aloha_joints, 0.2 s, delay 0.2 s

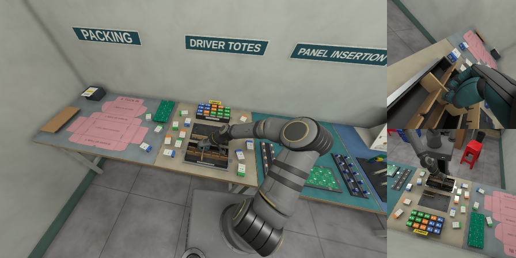R joints 34 47 47 117 12 24 -95, 407 157 61, 0 0 -100, 8 100 0, 0, tips 14 33 104, 18 43 105, 7 43 105. Torso joints 540. Base. Camera 15 168 752, 62 7 -78, 12 -99 0
[0.593, 0.818, 0.818, 2.035, 0.201, 0.416, -1.658, 0.00, 0.014, 0.033, 0.104, 0.018, 0.043, 0.105, 0.007, 0.043, 0.105, 0.540, 0.000, 0.000, 0.000]

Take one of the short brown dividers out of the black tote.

[0.639, 0.944, 0.827, 2.003, 0.178, 0.406, -1.748, 0.00, 0.016, 0.059, 0.091, 0.016, 0.027, 0.096, 0.004, 0.032, 0.099, 0.540, 0.000, 0.000, 0.000]
